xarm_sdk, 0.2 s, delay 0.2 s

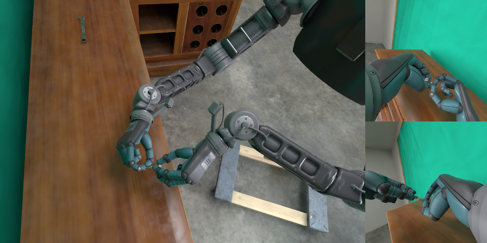R 735 -96 1055, 26 87 -42, 82 3 58, 0, tips 18 35 106, 20 50 107, 6 45 63, -10 43 56. L 700 -74 1085, 58 -59 -56, -73 -68 -4, 5, tips 15 -35 124, 24 -54 125, 7 -57 126, -10 -43 56. Base. Camera 827 66 1629, -40 -33 -85, -78 62 13
right.set_servo_cartesian([735.3, -96.1, 1055.3, 125.7, -44.6, 136.4])
right.set_gripper_position(0)
right.move_thumb(17.6, 34.9, 105.9)
right.move_index(19.6, 50.1, 106.7)
right.move_middle(6.5, 44.6, 62.6)
right.move_ring(-10.0, 43.1, 56.1)
left.set_servo_cartesian([700.0, -73.9, 1084.8, -175.5, -56.0, -51.1])
left.set_gripper_position(48)
left.move_thumb(15.1, -35.4, 124.0)
left.move_index(23.8, -54.3, 125.4)
left.move_middle(6.7, -57.3, 125.9)
left.move_ring(-10.2, -43.3, 56.0)
base.move(0.0, 0.0, 0.0)

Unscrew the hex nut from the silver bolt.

right.set_servo_cartesian([735.8, -96.2, 1055.7, 125.7, -44.6, 136.4])
right.move_thumb(21.1, 53.0, 96.8)
right.move_index(24.6, 30.1, 87.6)
right.move_middle(6.4, 44.1, 62.8)
left.set_servo_cartesian([700.4, -74.1, 1084.6, -228.1, -32.6, 19.0])
left.set_gripper_position(0)
left.move_thumb(16.1, -41.6, 122.7)
left.move_index(22.7, -51.0, 123.9)
left.move_middle(5.7, -54.4, 123.8)
left.move_ring(-10.2, -42.3, 58.0)
base.move(-0.1, 0.0, 0.0)
